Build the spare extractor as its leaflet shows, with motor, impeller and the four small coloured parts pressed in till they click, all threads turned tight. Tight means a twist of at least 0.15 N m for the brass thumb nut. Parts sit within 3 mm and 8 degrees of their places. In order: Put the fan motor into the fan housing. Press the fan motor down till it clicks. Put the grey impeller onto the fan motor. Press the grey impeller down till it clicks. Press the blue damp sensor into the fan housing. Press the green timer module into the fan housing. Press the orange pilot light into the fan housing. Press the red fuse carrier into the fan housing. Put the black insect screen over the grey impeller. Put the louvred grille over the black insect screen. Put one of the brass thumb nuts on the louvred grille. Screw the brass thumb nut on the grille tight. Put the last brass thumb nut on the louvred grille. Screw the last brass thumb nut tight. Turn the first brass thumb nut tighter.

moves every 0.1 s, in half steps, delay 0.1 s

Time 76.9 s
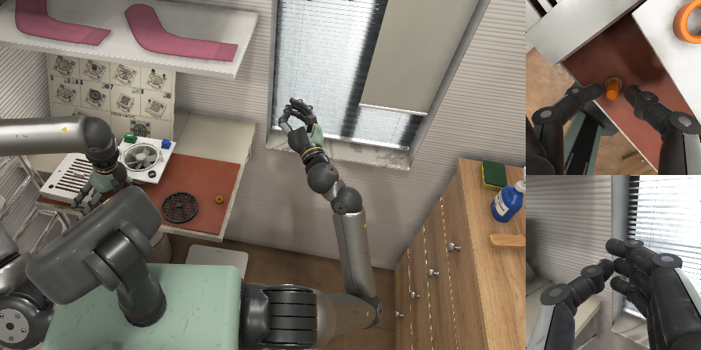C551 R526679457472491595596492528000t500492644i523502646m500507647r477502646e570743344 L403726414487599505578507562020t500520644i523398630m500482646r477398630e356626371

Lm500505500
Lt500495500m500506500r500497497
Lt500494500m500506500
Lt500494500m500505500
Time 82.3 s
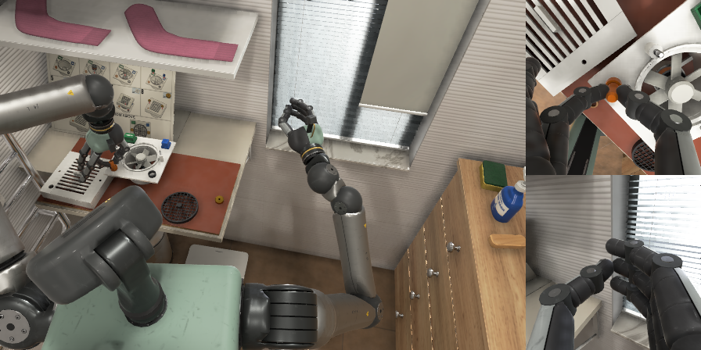C551 R526679457472491595596492528000t500492644i523502646m500506647r477502646e571743344 L401710434488599505581507558005t500511644i523422645m500489645r477411640e364622372

hold
Rm500497499 L501496492
L503496485
Rt500502499 L506498479
L508498478
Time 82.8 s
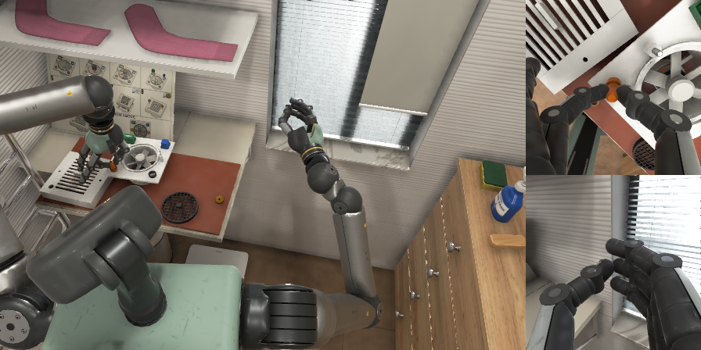C551 R526679457472491595596492528000t500492644i523502646m500506647r477502646e571743344 L401710432487599506581507559005t500511644i523422645m500489645r477411640e364622371

L506496479
L505498478
L505498478
L506496482
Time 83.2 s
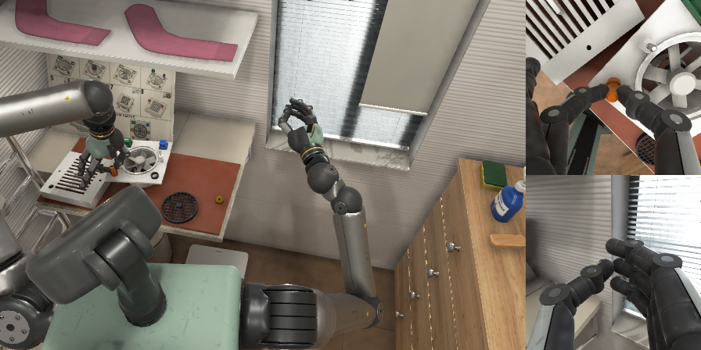C551 R526679457472491595596492528000t500492644i523502646m500506647r477502646e571743344 L403710428487599506581507559005t500511644i523422645m500489645r477411640e362621370

L504496489
hold
hold
L499500498t500485493m500526487
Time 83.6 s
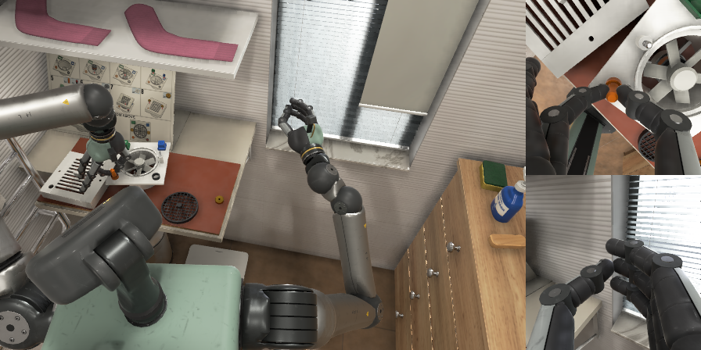C551 R526679457472491595596492528000t500492644i523502646m500506647r477502646e571743344 L404710426487599506581507559005t500511644i523422645m500489645r477411640e362621369

Lt500495498m500509497
Lt500501500m500501500
Lm500500499
L499498498m500500499
